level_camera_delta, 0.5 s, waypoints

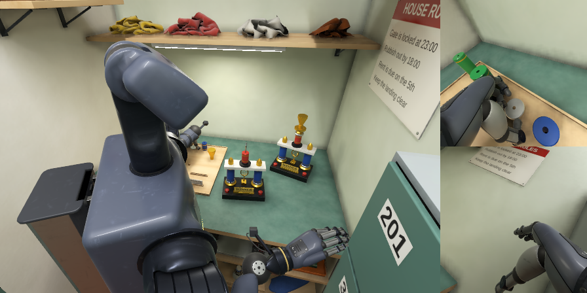R 294 589 379, 81 54 22, 52 -84 14, 96, tips 15 -12 123, 21 106 124, 4 106 125, -13 107 122, -28 104 102. L -173 785 1181, 20 95 22, 74 0 -68, 31, tips 16 -15 108, 16 -79 109, 6 -44 74, -10 -41 66, -21 -39 60. Base. Camera 1602, -1 55 83, 100 1 0

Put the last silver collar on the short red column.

R500500500t500500500i500500500m500500500r500500500l500500500 L500506499500500500495t500496499i500505499m500500500r500500500l500500500 B500500500
